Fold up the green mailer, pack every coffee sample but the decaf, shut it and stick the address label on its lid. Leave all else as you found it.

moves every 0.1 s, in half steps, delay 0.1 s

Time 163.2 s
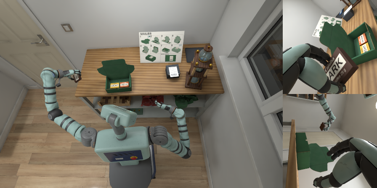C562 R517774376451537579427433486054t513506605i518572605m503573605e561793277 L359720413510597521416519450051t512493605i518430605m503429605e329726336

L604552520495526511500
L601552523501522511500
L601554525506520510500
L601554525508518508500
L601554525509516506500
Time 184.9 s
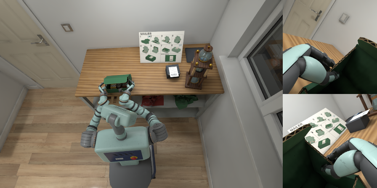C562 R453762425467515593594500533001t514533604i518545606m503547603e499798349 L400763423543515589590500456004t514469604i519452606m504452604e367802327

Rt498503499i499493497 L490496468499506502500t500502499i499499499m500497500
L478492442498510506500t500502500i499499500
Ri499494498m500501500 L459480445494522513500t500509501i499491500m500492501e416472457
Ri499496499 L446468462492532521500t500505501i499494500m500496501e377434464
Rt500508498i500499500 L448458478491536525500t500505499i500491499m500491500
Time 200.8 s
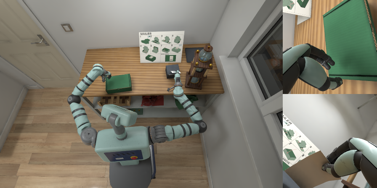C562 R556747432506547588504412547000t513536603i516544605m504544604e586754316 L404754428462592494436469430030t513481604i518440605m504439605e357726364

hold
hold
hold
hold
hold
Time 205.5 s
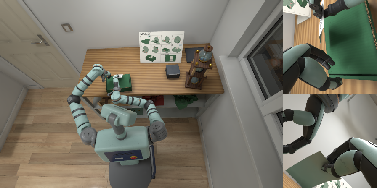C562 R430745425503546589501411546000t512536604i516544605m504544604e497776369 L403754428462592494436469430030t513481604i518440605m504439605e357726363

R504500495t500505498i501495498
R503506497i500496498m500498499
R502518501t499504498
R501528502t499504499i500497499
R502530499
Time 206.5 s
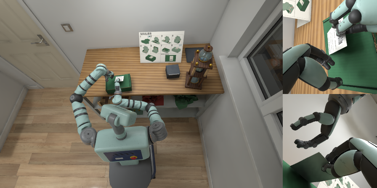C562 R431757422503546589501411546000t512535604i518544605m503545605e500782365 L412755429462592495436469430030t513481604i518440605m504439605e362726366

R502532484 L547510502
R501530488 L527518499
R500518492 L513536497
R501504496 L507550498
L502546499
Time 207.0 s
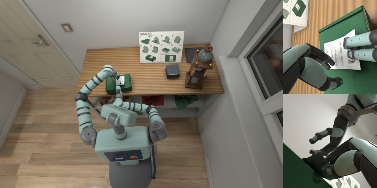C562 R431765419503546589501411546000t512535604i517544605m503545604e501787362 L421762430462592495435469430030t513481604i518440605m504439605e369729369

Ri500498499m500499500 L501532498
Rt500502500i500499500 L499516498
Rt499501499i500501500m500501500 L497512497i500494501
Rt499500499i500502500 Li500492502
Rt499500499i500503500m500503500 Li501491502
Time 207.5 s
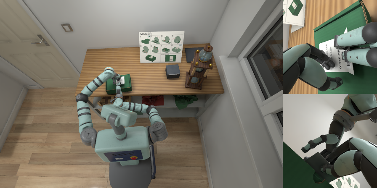C562 R431765419503546589501411546000t513532605i517544605m503545605e501787361 L422767430463593495435470430027t513482604i517445603m503440605e368733369

Rt499499499i500504500m500503500 Li501490502
Rt499498499i500504500m500503500 Li501489503
Li501488503
Li501486503
Li501485503
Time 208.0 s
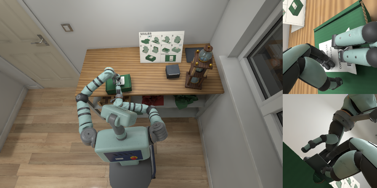C562 R431765419503546589501411546008t512529604i517549605m503549605e501787362 L422767430463593495435470430027t513482604i517445604m504439605e368733369

R501496498 Li502484503
R501496488t500502500 Li502483503
R504496478e505504497 Li502482502
R504492470t499504499 Li502481502
R503490466t498506499 Li501479502
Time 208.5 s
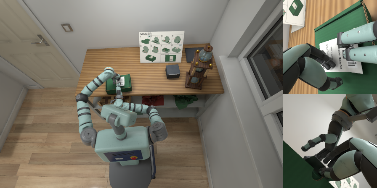C562 R432765417503546589501411546011t514526605i517549605m503549605e501788361 L422767430463593495435470430027t513482604i518446604m504439605e368733369

R503490466 Li501477502
R503490468t497507498 Li501476502
R503494480t499502499 Li500475501
R501500496t501498500i500501500m500501500 Li500475501
Ri500501501 Li501474500
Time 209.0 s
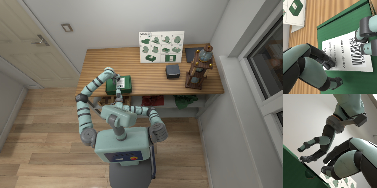C562 R432764410502546589501411546005t511532604i517549605m503549605e501790358 L422766429463593495435470430028t513482604i518444605m504439605e368733369

Rt501497501
Rm500501501 Li501473500
R501498502 Li501472500
R501498504 Li501471500
R498500506 Li501470500
Li501469499
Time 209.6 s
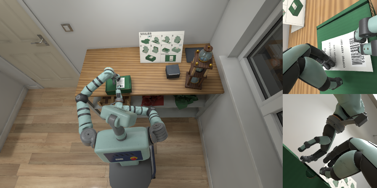C562 R432764410503546589501411546010t512528605i517550606m503551606e501790358 L422766429463593495435470430028t513482604i518443604m504439605e368733369

hold
Li500468499
Li500468499
R507494506493500502500
R517488515479502502500 Li501468498
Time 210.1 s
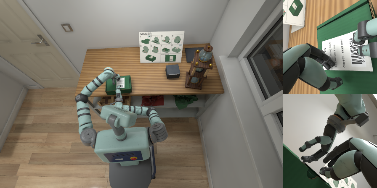C562 R432764411503547588501412547010t512528605i517550606m503551606e501790358 L422766429463593495434470430029t513482604i517441605m504439605e368733369

R523484521468504502500e487496501
R522486525469504500500
R513490535477502500500
R506496553487502501500 Li502475498
R501506556 Li503476498
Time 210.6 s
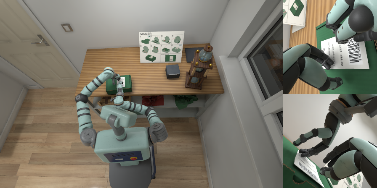C562 R436762417504566575504425566010t512528605i517550606m503551606e498789359 L422766429463593496435471430032t513482604i516436605m504439605e368733369

R500520539
R501530521 Li503477499
R502532507e515504500 Li504477499
R501524502 L500514500497502503500i504478499
R501516502 L501510498497506503500
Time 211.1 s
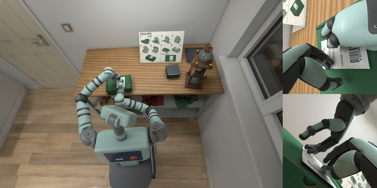C562 R436767424504566575504425566004t513534603i517550606m503551606e499787361 L422766429463593496435471430032t513482604i517436605m504439605e368733369

Rt500491502 L501508504497506503500i505480499
Rt500488503 L502508517i505482500
Rt500486504 L503508528i505483500
Rt500484504 L501508534i503482500
Rt500482505 L496514528i502484499
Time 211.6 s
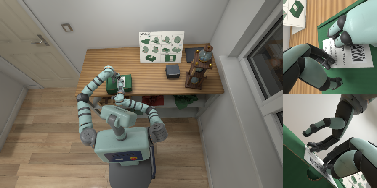C562 R436768424504566575504425566001t513537602i517550606m503551606e500787361 L422765433463593497432470432032t513482604i520435606m504439605e370733370

Rt499480505 L496522515
R499502504t499478504 L496524507i500485500
R499496504t498477504 L495524505
R499494512t498476503 Li500485501
R495498532t498478503 L491522502i500484501
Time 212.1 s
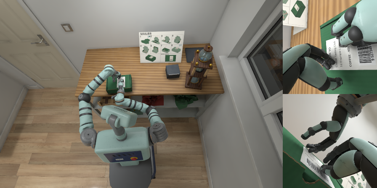C562 R436767425504566575504425566007t514531604i517550606m503551606e500787361 L423766435464593497432471432031t513482604i519438605m504439605e373733371

R496504530t498480502 Li499484500
R499508502 Li499485500
R502510478t498484502 L490524506496500505500i499486500
R502508463t498483502e504520485 Li499486501
R499500504e500498500 L498500501500500500500t500501500i499484501m500499500
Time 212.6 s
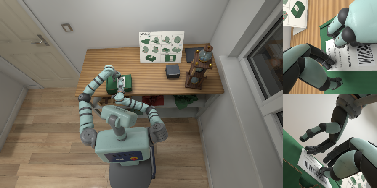C562 R436766424504566575504425566010t514528605i517550606m503551606e499786361 L423766435464593497432472433031t513482604i518439605m504439605e373733371

hold
Rt498485501 Li500488500
R499506502500500500500t499487501 Li500492500
Rt500488501 Li500494500
Rt500489501 Li500495500
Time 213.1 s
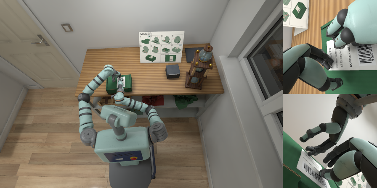C562 R436765426504566575504425566014t511524605i517550606m503551606e499786361 L423765435465594498431473433035t513483604i517432606m503438605e372733371

Li501496500
R502506501t501490501 L499506504t500499500i501499499m500501500
R502504492t501491501 L503504511496500505500i501505499
R503500480498502499500t501491501 L505500518495500509500i500503499
R502500469t500491502 L505500514496500507500t500495499i500504499m500502499
R503504468t500492502 L500502506t500494499i500503500m500502499
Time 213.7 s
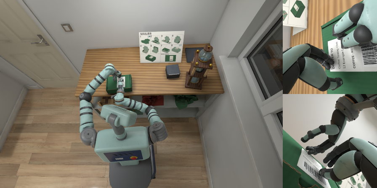C562 R436765424504567574505426567013t513525605i517550606m503551606e498787360 L423765438462592496432469433031t513482604i518438605m504439605e376732372

R500516477t500493501 L498510501i500502500
R499524489 L498518499t500503501i500499501m500499501
R499522498 L498518499
R499514502t499486503 L496516499
Rt498483504
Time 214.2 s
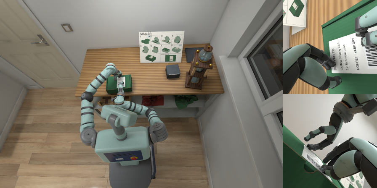C562 R437768419505567574505425566004t514534603i517550606m503551606e498790357 L424766439461592496432469433026t513480604i517444604m504440605e378733372

Rt498481504 Li501494502
R499506504t498480504 L494512498
R499492504t498478504e501492511 L494498498i502493503
R501476504t498477503 L494480498i502492503
R504462501t498479502 L493464496i502492502
R514454494t498482501i500502500m500501500 L487452488t500502500i500496500m500498500
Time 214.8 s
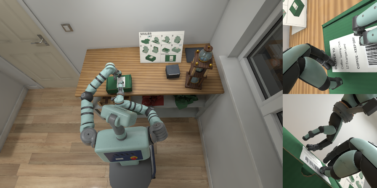C562 R436766420505567574505426567011t513527605i517550606m503551606e498789359 L423765439461592496432468434030t513482605i518439606m503439605e378732372

R540452484t499492499i500508500m500507500 L463448469t500508500i499495499m500493500
R567452481t501499499i500513500m500512500 L440450455t500513500i499491499m500488500
R579458482t501498499i500517500m500517500e546504504 L426456451t500514500i499490499m500487500
R585460484t501493499i500518500m500518500e550504505 L421458449
R587460484t501492499i500514499m500514499e546506500 L421460449
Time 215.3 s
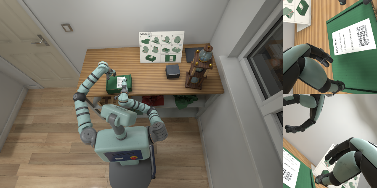C562 R449754417504567574504426567038t512511605i517562606m503562606e503789359 L411752431461592496432469434051t513492605i518428606m503429606e365726367

R588458482e542504499 L421458447t500502500
R588458482i500503500e540502498 L421458447
R579462482e534502499 L426462451
R551476489 L455474469
hold
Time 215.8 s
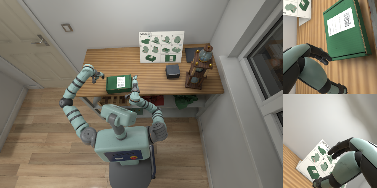C562 R472743413504567574504426567060t513503604i517576605m503575605e513790359 L390742418461592496432469433060t512497605i517425605m503424606e346721354

hold
hold
hold
hold
R502496494
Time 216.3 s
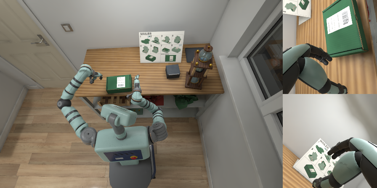C562 R474742413505567574505426567060t513503604i517575606m503576605e514790359 L388741417461592496432468434060t512497605i517425605m503424606e345720353

R502496492 L501496496
R502498494
hold
hold
L539514509t500499500i500503500m500502500
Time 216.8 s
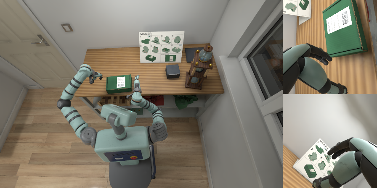C562 R474742412505567574505426567060t513503604i517575606m503576605e513791359 L388741416461592496432468434060t512497605i517425605m503424606e344720353

L578530519t500493500i500508500m500508500
L591534523t500489500i500512500m500512500
L591534523t500489500i500512500m500512500
L590534520502502499500t500490500i500505500m500506500
L586534519t500497500i500504500m500504500
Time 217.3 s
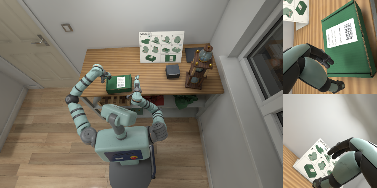C562 R475742412505567574505426567060t513503604i517575606m503576605e513791359 L408749422461592495432467434038t513487605i517437605m503436606e356722362

L576534519502500499500t500497500
L562538515t500499500
L539548509t500494499i500504499m500503499
L518556503t500498500i500501500m500501500
L505542497i500499500
